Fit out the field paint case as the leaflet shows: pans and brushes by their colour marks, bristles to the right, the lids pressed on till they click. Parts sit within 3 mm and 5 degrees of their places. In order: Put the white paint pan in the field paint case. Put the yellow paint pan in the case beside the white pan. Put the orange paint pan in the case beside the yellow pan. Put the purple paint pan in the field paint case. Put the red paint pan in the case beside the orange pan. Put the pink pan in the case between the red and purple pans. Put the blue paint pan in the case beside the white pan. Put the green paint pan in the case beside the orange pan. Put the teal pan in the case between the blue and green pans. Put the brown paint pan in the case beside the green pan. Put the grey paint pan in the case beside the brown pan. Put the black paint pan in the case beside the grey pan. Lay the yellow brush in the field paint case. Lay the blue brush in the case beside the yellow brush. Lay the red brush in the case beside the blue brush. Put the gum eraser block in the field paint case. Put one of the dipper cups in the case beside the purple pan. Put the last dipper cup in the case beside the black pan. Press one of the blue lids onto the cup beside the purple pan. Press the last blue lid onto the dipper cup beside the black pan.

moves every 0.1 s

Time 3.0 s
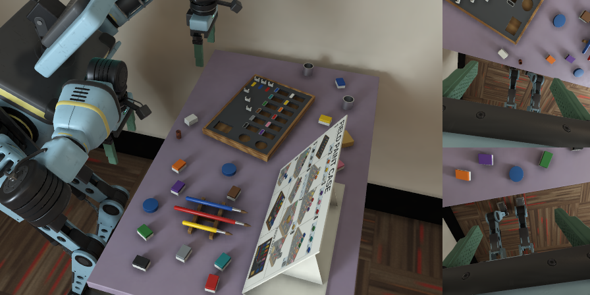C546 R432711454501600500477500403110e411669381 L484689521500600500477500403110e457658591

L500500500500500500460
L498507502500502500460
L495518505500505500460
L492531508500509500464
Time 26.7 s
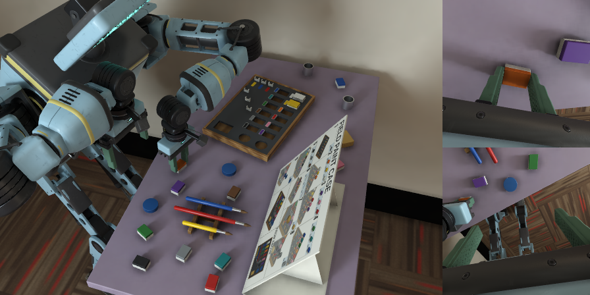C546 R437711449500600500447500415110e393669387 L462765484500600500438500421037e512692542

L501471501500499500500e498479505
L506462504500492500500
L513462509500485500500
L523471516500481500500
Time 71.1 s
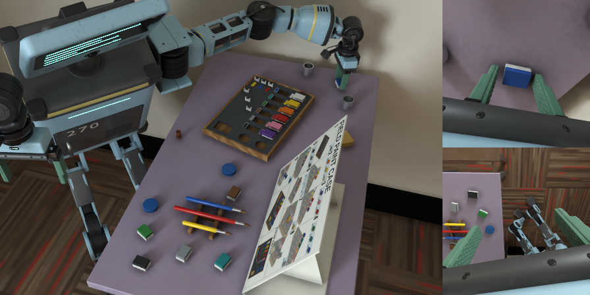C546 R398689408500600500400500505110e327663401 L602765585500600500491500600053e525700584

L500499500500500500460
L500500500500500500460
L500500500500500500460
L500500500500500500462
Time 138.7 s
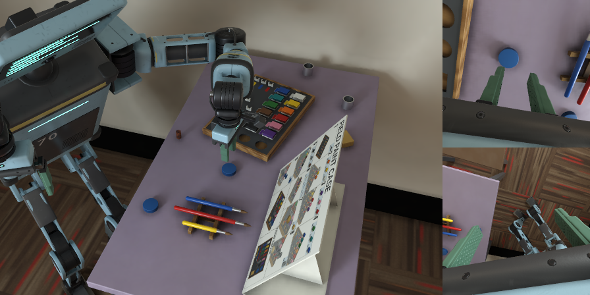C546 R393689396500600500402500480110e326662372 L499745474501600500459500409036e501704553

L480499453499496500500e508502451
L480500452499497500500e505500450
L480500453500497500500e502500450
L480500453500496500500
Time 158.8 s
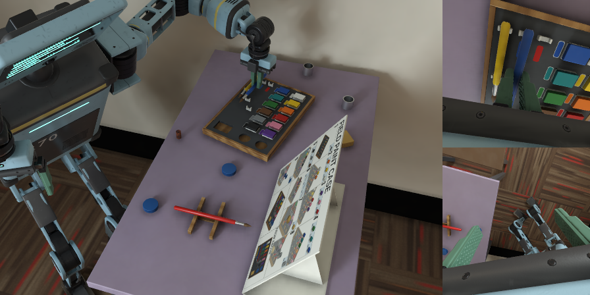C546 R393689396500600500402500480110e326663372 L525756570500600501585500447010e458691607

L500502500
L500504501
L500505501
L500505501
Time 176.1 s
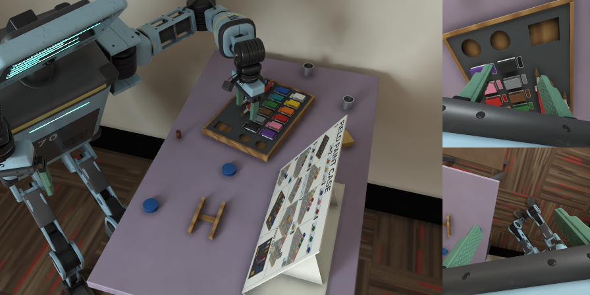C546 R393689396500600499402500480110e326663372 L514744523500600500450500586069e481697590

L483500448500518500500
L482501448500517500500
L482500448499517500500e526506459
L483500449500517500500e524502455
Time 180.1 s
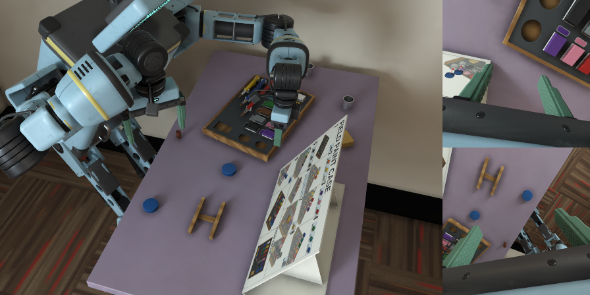C546 R459689444500600500409500459110e399663406 L539744497500600500531500595069e539703574

B503524513
B503521511
B502517509
B502513507
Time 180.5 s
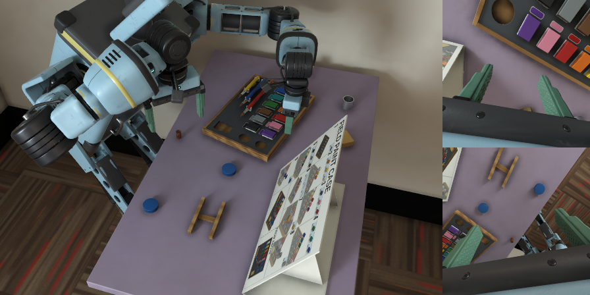C546 R469689453500600500410500456110e410663413 L547744509500600500527500596069e545703586

B501508504
hold
hold
L512500499500496500500
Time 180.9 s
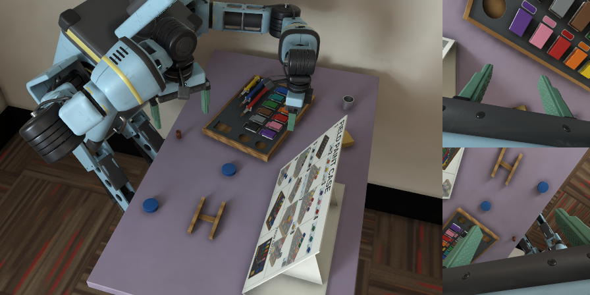C546 R471689454500600500410500456110e412663414 L548744512500600500526500596069e546703588

L528500500500491500500
L541500501500486500500
L549500501500484500500
L551499500500483499500
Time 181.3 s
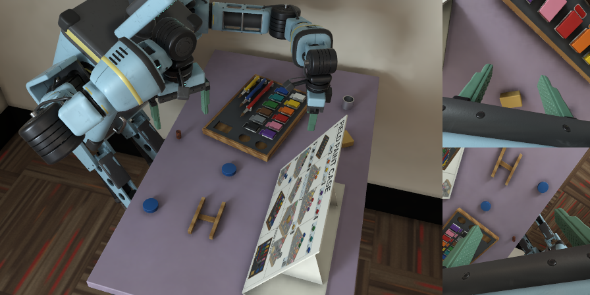C546 R471689454500600500410500456110e412663414 L565744512499600500508500600069e545702586

L551500500500483499500
L550501500500483499500
L548503500500484499500
L537510500500487499500
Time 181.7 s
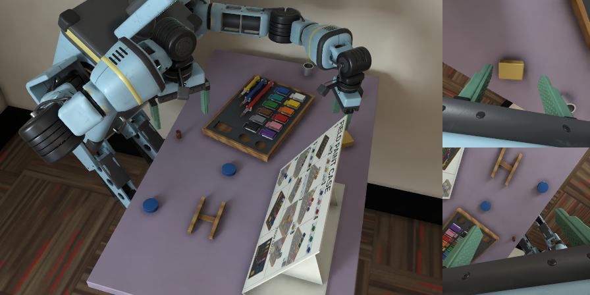C546 R471689454500600500410500456110e412663414 L587745512499600500483500598069e544700576

L522518500500491499500
L511515500500495499500
hold
hold
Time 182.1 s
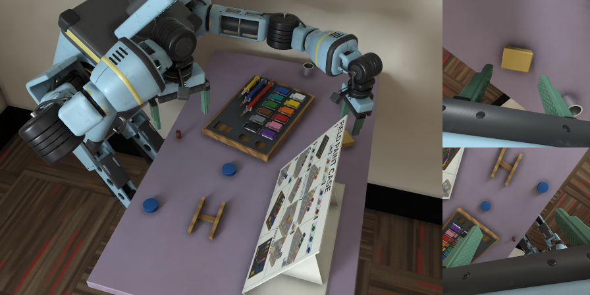C546 R471689454500600500410500456110e412663414 L593750512499600500474499596069e543701571

hold
L499509499
L497518498500499499500
L497525499500498499500
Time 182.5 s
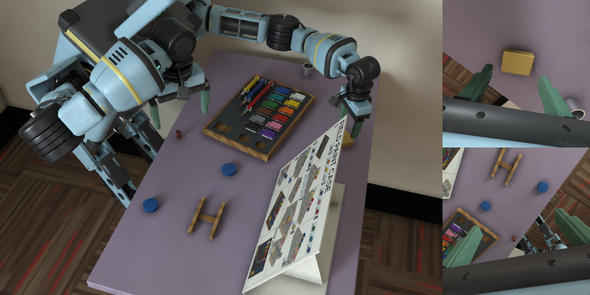C546 R471689454500600500410500456110e412663414 L592754512500600500473500596069e543704571

L498526499500498500500
L499522500
L499515499
L500507500
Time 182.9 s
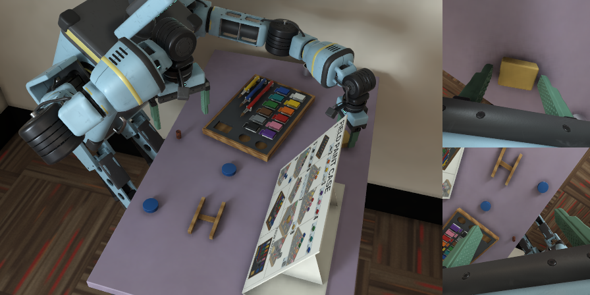C546 R471689454500600500410500456110e412663414 L592763512500600500471500596069e542708572

L500503500
hold
L500500500499500500460
L499500500499500500460
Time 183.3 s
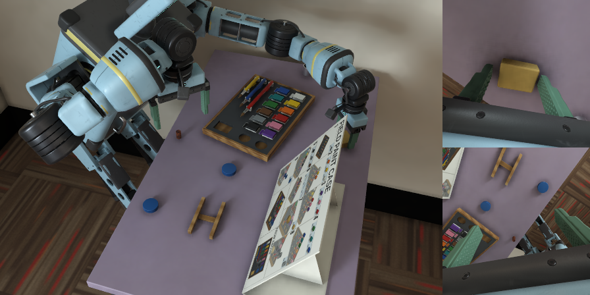C546 R471689454500600500410500456110e412663414 L592764512500600500472500596069e543709572

L500500500500500500460
L500500500500500500460
L500500500500500500490
L500500500500500500490
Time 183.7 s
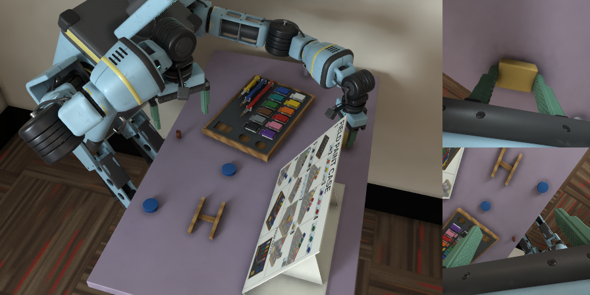C546 R471689454500600500410500456110e412663414 L591764512500600500472501596053e543709572

L500500500500500500490
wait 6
L501500500
hold
hold
hold
L500485500
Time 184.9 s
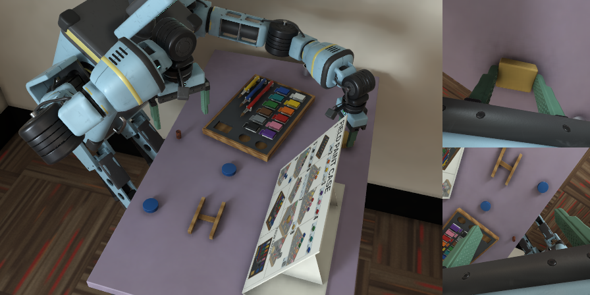C546 R471689454500600500410500456110e412663414 L592764512500600500472501596053e543709572

L499471500500502500500
L496467501500508500500
L492472501501515500500
L486477502501519500500
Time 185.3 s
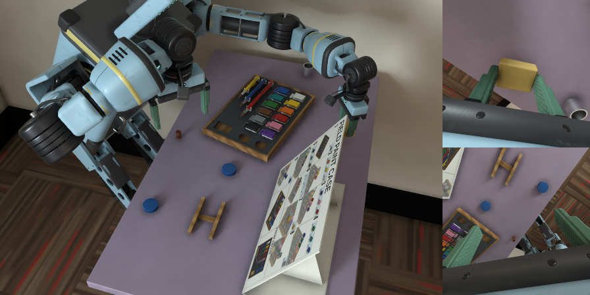C546 R471689454500600500410500456110e412663414 L590751512501600500483500599053e543703574

L479482503500519501500
L475487504500519501500
L473491504500519501500
L472495503500519501500
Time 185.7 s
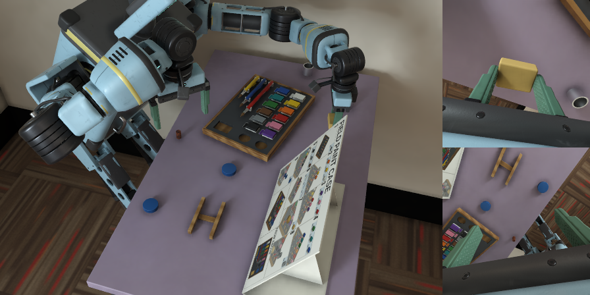C546 R471689454500600500410500456110e412663414 L580745513501600500513500599053e545701582

L471497504500519500500
L471499504500519500500
L471500504501519501500
L472500504501519501500
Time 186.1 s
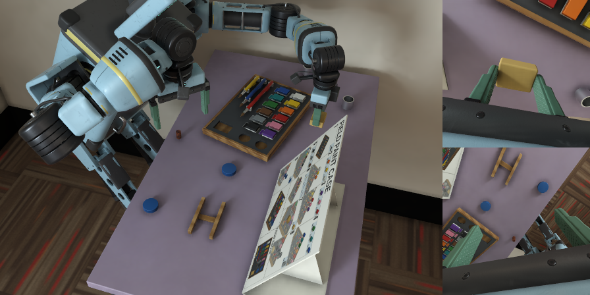C546 R471689454500600500410500456110e412663414 L569744515501600500538500593053e546702589

L472500504500518501500
L471500504500518501500
L471500504500519501500
L471500504500519501500
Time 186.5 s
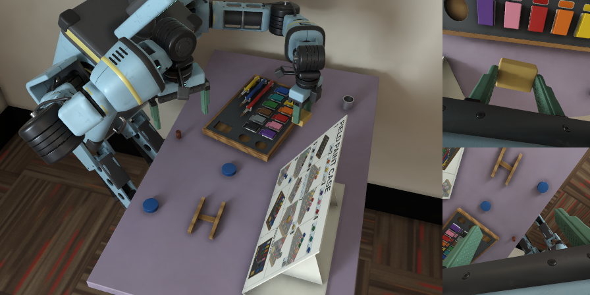C546 R471689454500600500410500456110e412663414 L554744517500600500565500576053e546703593

L472500504501519500500e500498505
L472500504501519500500e500497504
L471500503500519501500
L471500504500519501500
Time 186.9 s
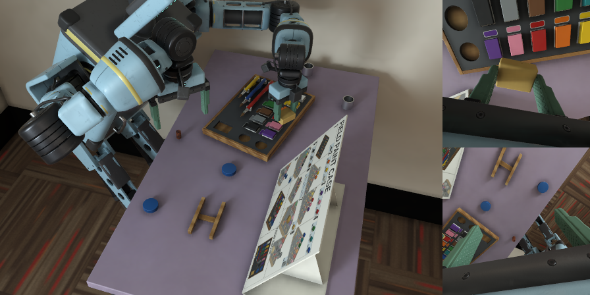C546 R471689454500600500410500456110e412663414 L542745518500600500584500554053e546703595

L472500504500519500500
L472500504500519500500
L471500504501519501500
L471500504501519501500
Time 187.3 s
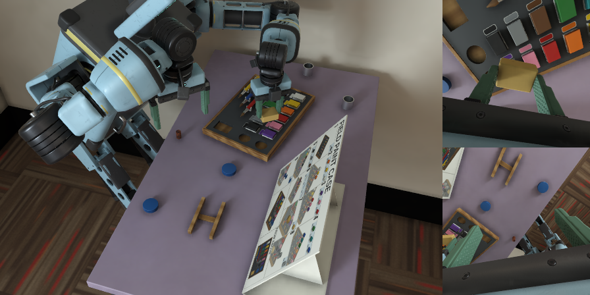C546 R471689454500600500410500456110e412663414 L529744520500600501596499527053e546704595

L471500503500519501500
L471501503500519500500
L471501504500519500500
L472501504500519501500
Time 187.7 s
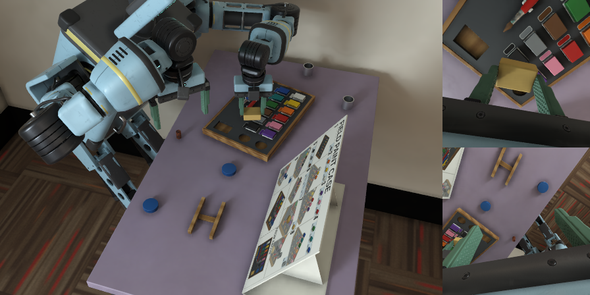C546 R471689454500600500410500456110e412663414 L518745522501600501600499501053e546705592

L472502504500519501500
L472504504500519500500e499499489
L472505504500519500500
L474509503501518501500
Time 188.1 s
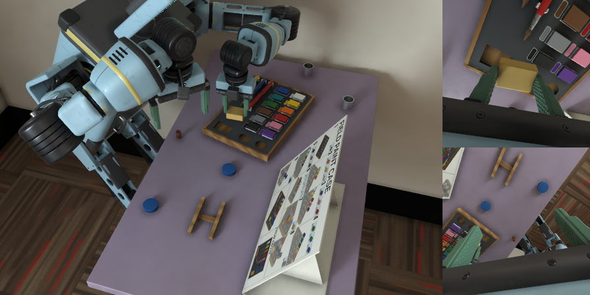C546 R471689454500600500410500456110e412663414 L504746524501600500595499469053e545705587

L477514503501518501500
L484519502500515500500
L492521502500512500500
L497514501
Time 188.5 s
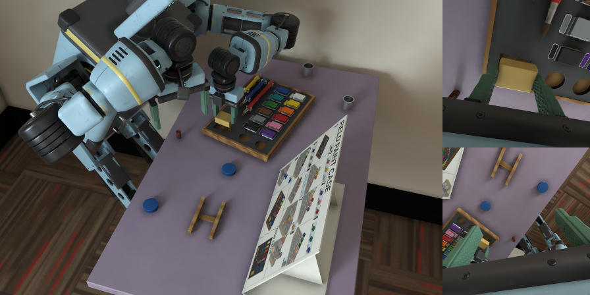C546 R471689454500600500410500456110e412663414 L496754525501600501585500448053e545710584

hold
hold
hold
L499500500501500500500
L498502500504501501500
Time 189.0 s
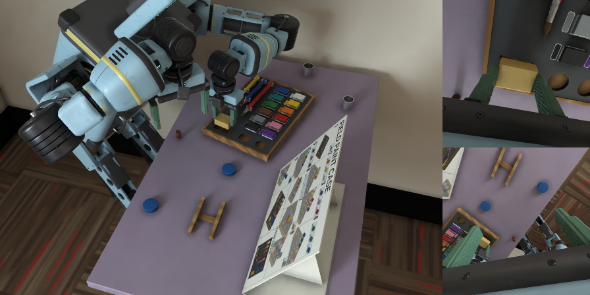C546 R471689454500600500410500456110e412663414 L496755525500600501585500447053e544711584

L498503500507501501500
L498502500507500501500e499492488
L498503500505499501500
L499504501e499494496
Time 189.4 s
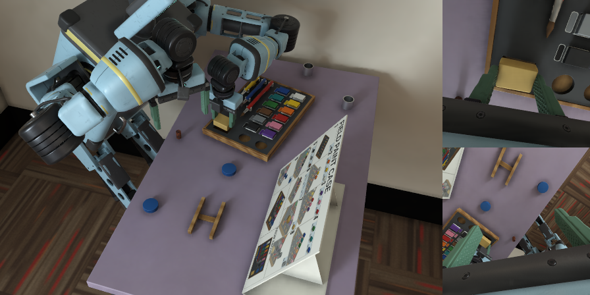C546 R471689454500600500410500456110e412663414 L495757525499599511584507447053e544709579

L500506501501500500500e500495499
L500505500e500497499
L500503499
L500502498
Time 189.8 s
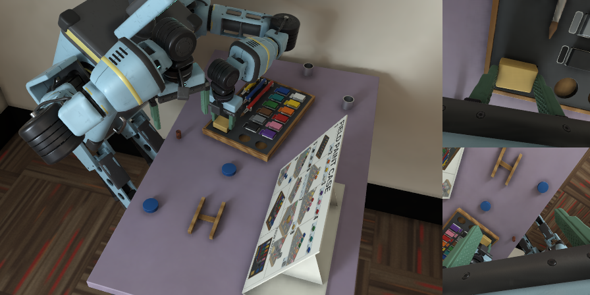C546 R471689454500600500410500456110e412663414 L495759525499599512584507447053e544708579

L501501496
L501501496498500500500
L500502498496500500500
L500504499494500500500
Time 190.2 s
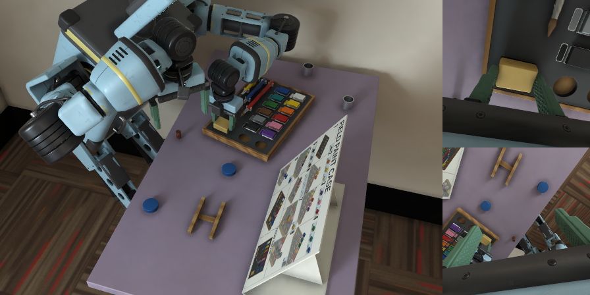C546 R471689454500600500410500456110e412663414 L495759524499600509584506447053e544708580

L500505500493500500500
L500505500493500499500
L500504500495500499500
hold
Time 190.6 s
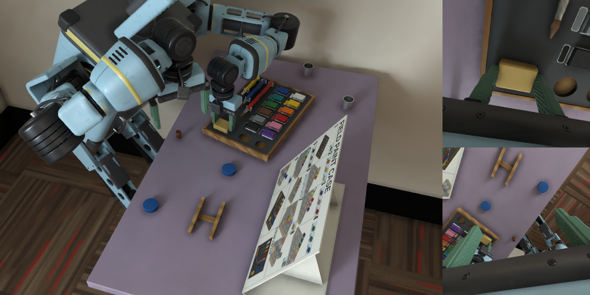C546 R471689454500600500410500456110e412663414 L495761524500600500584500446053e545710584

hold
L500500500
hold
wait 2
L500500500500500500510
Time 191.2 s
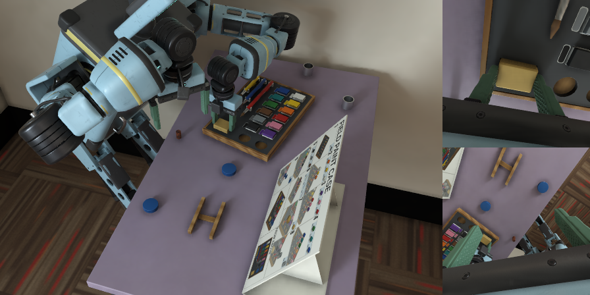C546 R471689454500600500410500456110e412663414 L495761524500600500584500446053e545710584

L500500500500500500506
hold
hold
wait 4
L500500499
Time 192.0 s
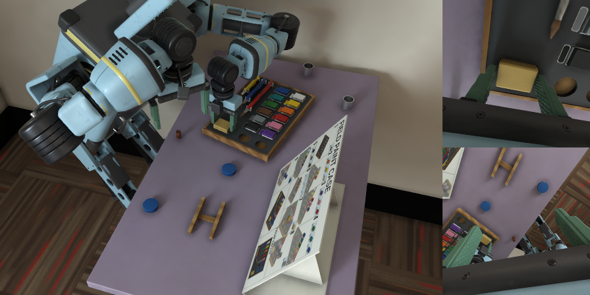C546 R471689454500600500410500456110e412663414 L495761524500600500584500446059e545710584

hold
hold
hold
L500487500
L503474500500499500494
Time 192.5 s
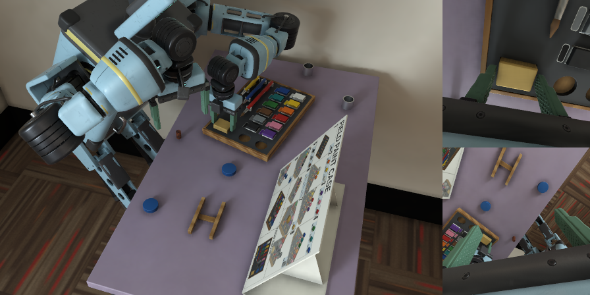C546 R471689454500600500410500456110e412663414 L495760524500600500584500446059e545709584

L515468498500496500500
L531468496500492500500
L544478494500490501500
L551489493500490501500
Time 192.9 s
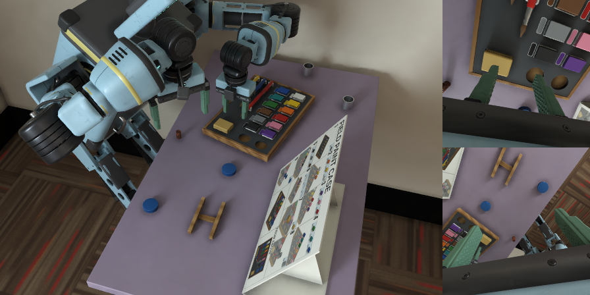C546 R471689454500600500410500456110e412663414 L507746522499600500589500455053e546702590

L553496492500490500500
L553499492500490499500e500496510
L553500493500490499500e500496508
L554500494500490499500e500498505
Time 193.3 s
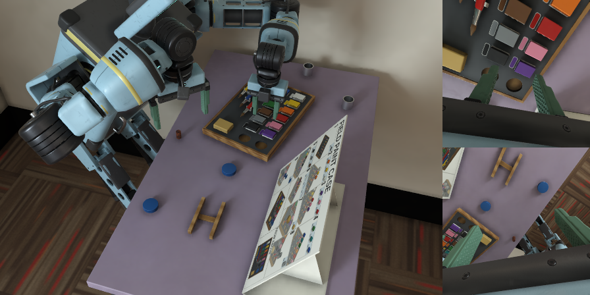C546 R471689454500600500410500456110e412663414 L528745520499600500595501467053e546701595

L555501498500491500500
L554501503500491500500
L553501510500490499500
L551501516500490499500
